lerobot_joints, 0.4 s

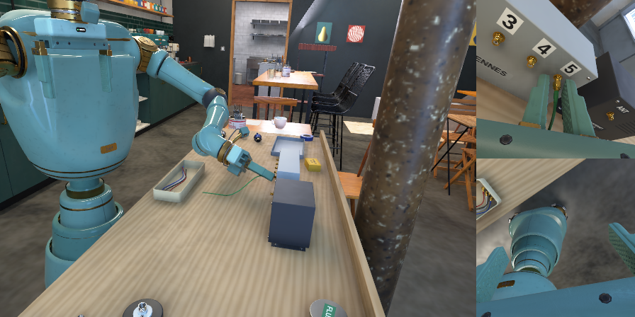R joints 125 53 -92 119 -109 124 -156, 385 -223 1161, 0 0 -100, 0 -100 0, 110. L joints 67 25 -88 88 12 -83 -27, 656 128 921, 94 12 -32, 28 -81 51, 16. Torso joints 330. Base. Camera 947 -591 1255, -45 82 -35, 87 50 5
{"right_j1.pos": 125.2, "right_j2.pos": 53.0, "right_j3.pos": -91.7, "right_j4.pos": 118.6, "right_j5.pos": -108.6, "right_j6.pos": 124.2, "right_j7.pos": -155.9, "right_grip.pos": 100, "left_j1.pos": 66.9, "left_j2.pos": 24.8, "left_j3.pos": -88.5, "left_j4.pos": 87.6, "left_j5.pos": 12.3, "left_j6.pos": -82.8, "left_j7.pos": -27.2, "left_grip.pos": 14, "t1.pos": 330.3, "forward.pos": 0.0, "left.pos": 0.0, "turn_left.pos": 0.0}

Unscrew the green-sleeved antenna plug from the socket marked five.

{"right_j1.pos": 125.1, "right_j2.pos": 53.0, "right_j3.pos": -91.7, "right_j4.pos": 118.6, "right_j5.pos": -108.6, "right_j6.pos": 124.1, "right_j7.pos": -155.8, "right_grip.pos": 100, "left_j1.pos": 73.2, "left_j2.pos": 11.3, "left_j3.pos": -95.1, "left_j4.pos": 73.6, "left_j5.pos": 34.8, "left_j6.pos": -107.6, "left_j7.pos": -63.8, "left_grip.pos": 14, "t1.pos": 331.0, "forward.pos": 0.0, "left.pos": 0.0, "turn_left.pos": 0.0}
